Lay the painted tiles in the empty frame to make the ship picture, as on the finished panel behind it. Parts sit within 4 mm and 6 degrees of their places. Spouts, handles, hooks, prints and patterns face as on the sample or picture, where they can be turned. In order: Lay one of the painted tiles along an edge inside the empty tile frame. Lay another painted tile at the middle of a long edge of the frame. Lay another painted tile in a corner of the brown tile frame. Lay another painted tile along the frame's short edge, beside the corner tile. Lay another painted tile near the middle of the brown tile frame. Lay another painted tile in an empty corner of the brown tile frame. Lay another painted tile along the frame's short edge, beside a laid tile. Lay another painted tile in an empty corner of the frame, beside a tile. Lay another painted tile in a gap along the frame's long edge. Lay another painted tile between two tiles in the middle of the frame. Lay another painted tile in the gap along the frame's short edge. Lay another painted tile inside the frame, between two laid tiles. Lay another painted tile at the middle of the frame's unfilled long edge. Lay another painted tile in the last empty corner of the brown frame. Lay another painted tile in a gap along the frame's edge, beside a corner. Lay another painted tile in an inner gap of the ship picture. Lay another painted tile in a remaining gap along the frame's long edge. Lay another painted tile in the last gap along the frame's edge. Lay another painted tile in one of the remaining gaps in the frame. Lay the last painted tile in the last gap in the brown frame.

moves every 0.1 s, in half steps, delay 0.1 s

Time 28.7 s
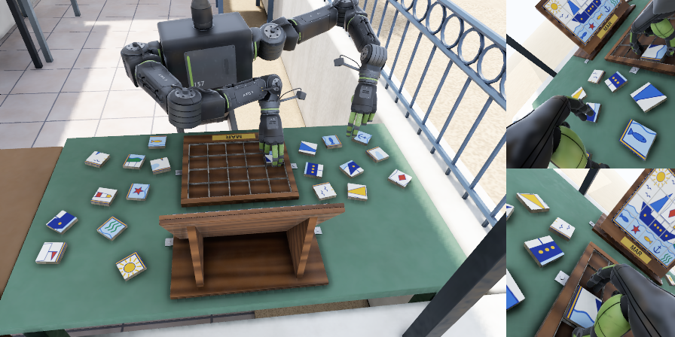C544 R524695464500600500510500401066t515506624i524587625m507588625r490541565l478539558e471638448 L588677484501600501525499597079t515500624i524406626m506406625r490460566l478461559e598629584

R503484490500504500500i500505500m500505500r500499501
R487478480500508500500
R464478469499514502500l501500500e393468441
R432482456501522503500e365440434
R411486441501528503500e346408441
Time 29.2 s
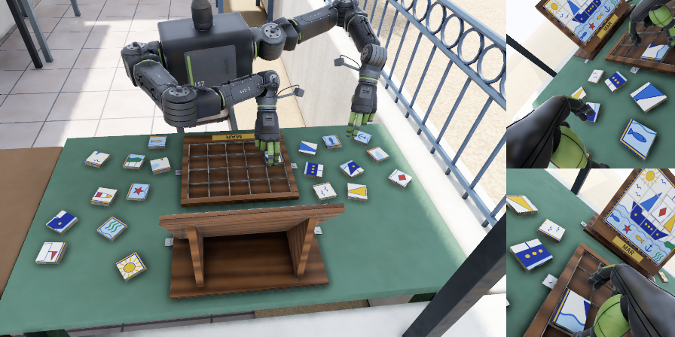C544 R515689458500600499500499400078t515500624i524594625m507594626r490540566l479539559e464632444 L588677484501600501525499597079t515500624i524406626m506406625r490460566l478461559e598629584

R401492429502534501500e328414447
R401498425502536501500e318446454
R399500424499536502500e314454465
R401500425499536502500e312466475 L504506500499516493500
R400502427501536503500e306486483
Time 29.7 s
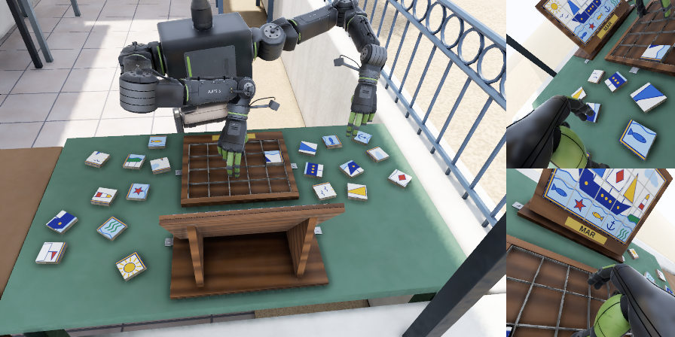C544 R489687441501600499472500404078t515500624i524594625m507594626r490540566l479539559e440617438 L588677484501600501525499597079t515500624i524406626m506406625r490460566l478461559e598628584

R399502424501536503500e300500494
R397500423499536502500e301506507
R395500422499538502500e303510520
R394500426499538502500e306514532
R394500426499538502500e317518542
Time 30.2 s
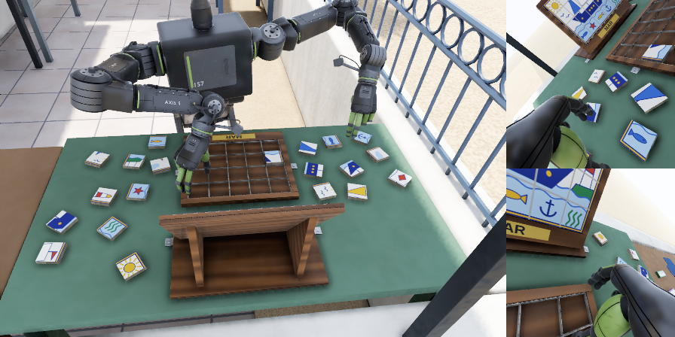C544 R460687422500600501441501419078t515500624i524594625m507594626r490540566l479539559e412617438 L588677484501600501524499597079t515500624i524406626m506406625r490460566l478461559e598628584

R395500424499538502500e327522549
R396502425499538502500e343528553
R396500425499536502500e359526556
R396500425499536502500e378526554
R398500426498536499500e393530550
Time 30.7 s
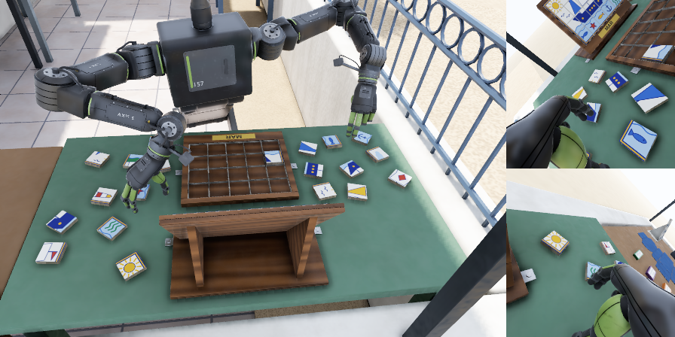C544 R430687402500600500417500444078t515500624i524594625m507594626r490540566l479539559e392619444 L588678484501600501524499597079t515500624i524406626m506406625r490460566l478461559e598628584

R398500426498538499500e409530545
R398504426499538502500e427538536
R398508426499536502500e445538526
R401514429500536500500
R406518432498536499500
